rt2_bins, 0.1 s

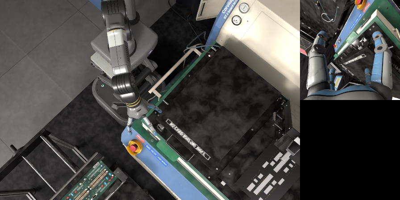R 409 -235 544, 48 -7 -87, 17 99 1, 126, tips 0 -73 123, 72 0 123, 0 72 123, -72 0 123. Camera 583 -391 1658, -19 20 -96, 73 69 0

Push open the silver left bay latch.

0 128 128 128 128 128 128 0 128 128 128 128 128 128 128 128 128 128 128 128
